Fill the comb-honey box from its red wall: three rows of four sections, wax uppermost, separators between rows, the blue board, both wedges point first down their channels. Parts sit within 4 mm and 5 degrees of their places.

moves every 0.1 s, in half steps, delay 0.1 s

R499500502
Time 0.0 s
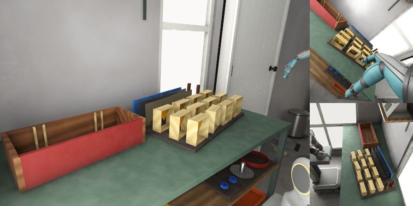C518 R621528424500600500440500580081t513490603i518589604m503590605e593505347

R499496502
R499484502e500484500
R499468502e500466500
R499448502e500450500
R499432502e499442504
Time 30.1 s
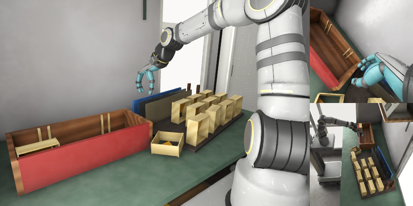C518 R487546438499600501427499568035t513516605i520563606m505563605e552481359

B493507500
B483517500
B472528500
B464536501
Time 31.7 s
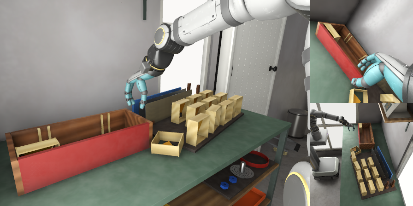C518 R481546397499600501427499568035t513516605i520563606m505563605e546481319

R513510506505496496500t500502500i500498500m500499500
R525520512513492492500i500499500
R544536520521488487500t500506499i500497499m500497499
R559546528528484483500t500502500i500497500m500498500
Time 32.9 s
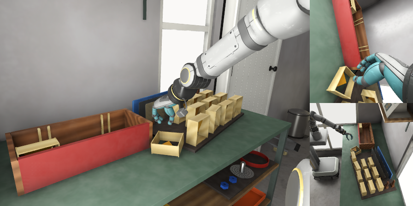C518 R506565409519589541413496548022t513523604i520557605m505558605e553482320

R567576536536478476500t500496500i500501500m500500501
R558582539535480478500t499492502m500502501
R541584540531482480500
R529582539527484482500
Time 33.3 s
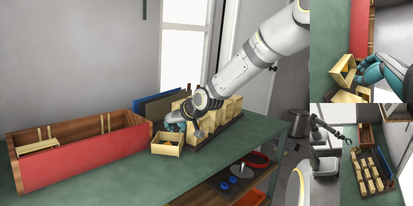C518 R516576415523578559407499538021t513523604i520556605m505557605e556486326

R519572532522488486500t500499500m500501500
R512558525518490488500
R506538516
hold
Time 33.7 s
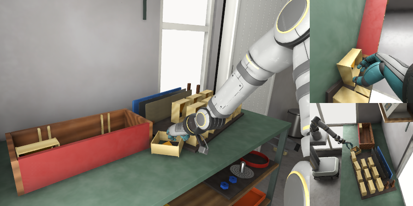C518 R519587420524569569405502531024t512521605i520557605m505558605e555492335

hold
hold
hold
R503510514498500496500
R505518528494500491500
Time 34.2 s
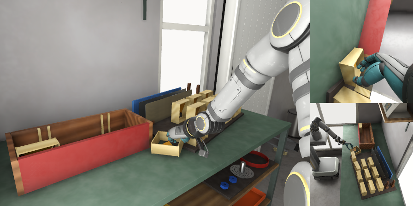C518 R519588421524567570405502531024t512521605i520557605m505558605e555494337

R507528536
R509530537494500494500
R511530534
R510528531
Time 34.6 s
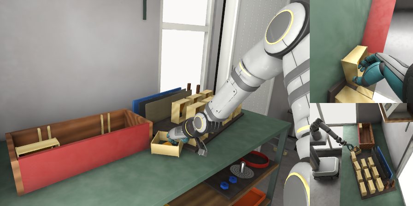C518 R520592425527568568405507531024t512521605i520557605m505558605e554497340

R509520523
R505512513
hold
hold
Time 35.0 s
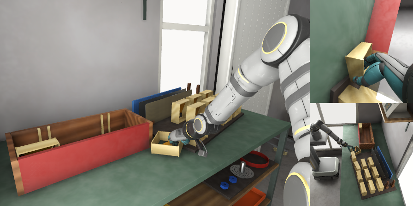C518 R522595429527568568405507531024t512521605i520557605m505558605e555501343

hold
Rt500503500i500498500m500497500
Rt500505500i500496500m500495500
Rt500505500m500495500
Rt500505500i500496500m500495500
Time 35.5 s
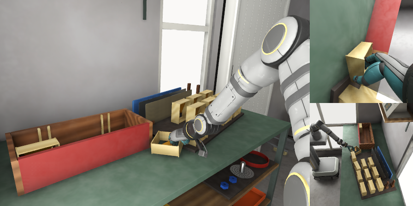C518 R522596429527568568405507531016t513525605i520554605m505554605e555501343

Rt500504500i500496500m500495500
Rt500504500i500496500m500495500
Rt500505500i500496500m500495500
R498496499t500505500i500496500m500495500
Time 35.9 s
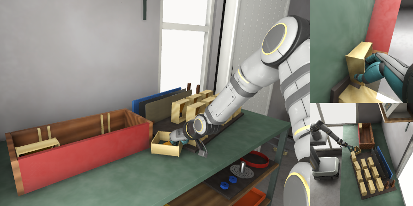C518 R522595429527568568405507531008t513529605i520550605m505549605e555501343

R497484491t500505500i500496500m500495500
R493468481t500505500i500495500m500495500
R490456469496500502500t500500499i500495500m500499499
R489450459491500503500t500504498i500499499m500497498
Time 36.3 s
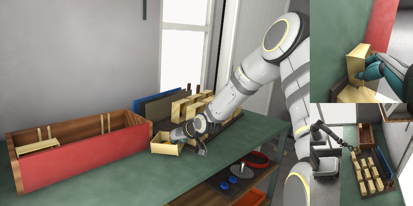C518 R521593428527568568405507531001t513532605i520546606m506545607e555500342

R487456448479500505500t501510497i499498499m499495497
R485464437468498508500t502516495i499497498m499492497
R482470427459498511500t502516495i499495498m499492496
R482472423452498514500i498494497m499491495
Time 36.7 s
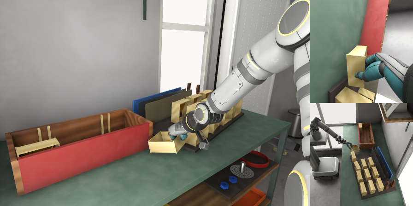C518 R519587420525576561405507529000t513534605i520546605m506545606e557494336

R482470423449498514500t501513495i498493497
R480472426449498514500
R480476436449498514500
R480484448448498516500
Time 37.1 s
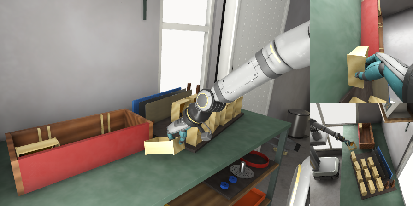C518 R516584407519590540404508527000t513534605i520546605m505545606e567493331

R480492462448498516500e533534520
R481498475448498516500
R480504484448498516500
R479506488448498516500
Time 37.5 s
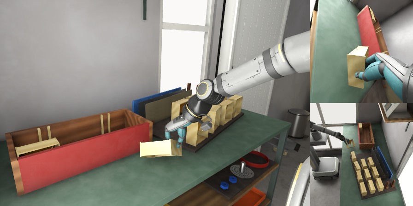C518 R513583401512598515403508524000t513534605i520546605m505545606e573497333

R480508491448498516500
R480510491448498516500
R480510491448498516500
R481512492449498514500
